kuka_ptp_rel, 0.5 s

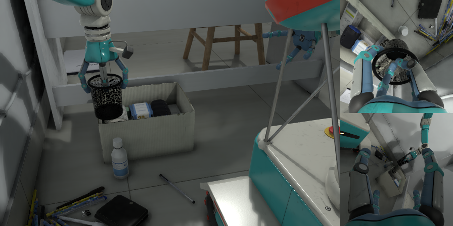R joints 55 17 -5 43 97 -101 -30, 491 -103 323, -36 93 -11, 92 37 15, 126, tips 0 -73 123, 72 0 123, 0 72 123, -72 0 123. L joints 48 70 -49 95 67 -64 36, 475 413 262, -1 -1 -100, -100 0 1, 0, tips 0 7 123, 44 0 126, 0 -7 124, -44 0 126. Torso joints 20. Camera -252 406 609, 83 -19 -52, -23 -97 -1

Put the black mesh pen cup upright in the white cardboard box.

R: PTP_REL {A1 0.09, A2 -0.03, A3 -0.04, A4 -0.37, A5 -0.03, A6 0.00, A7 -0.23}
L: PTP_REL {A1 9.96, A2 -12.62, A3 -4.04, A4 -4.53, A5 -5.41, A6 -7.33, A7 7.54}
L: GRIP(0.3)
